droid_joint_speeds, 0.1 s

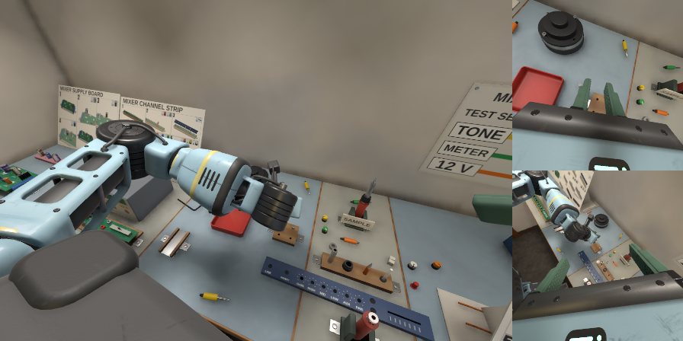R joints 109 37 -36 127 -86 88 11, 383 -76 446, 40 68 -61, 92 -29 27, 110. L joints 109 38 -103 120 35 -89 -75, 537 183 115, 69 21 -69, 29 -96 -1, 26. Torso joints 450. Base. Head 30 38. Camera 163 43 537, 68 39 -62, 50 -87 0

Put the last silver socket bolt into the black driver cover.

[0.01, -0.01, -0.01, 0.00, 0.00, 0.00, 0.01, 0.00, -0.25, -0.57, 0.02, -0.26, -0.03, -0.47, 0.49, 0.77, 0.000, 0.000, 0.000, 0.00, 0.00, 0.00]
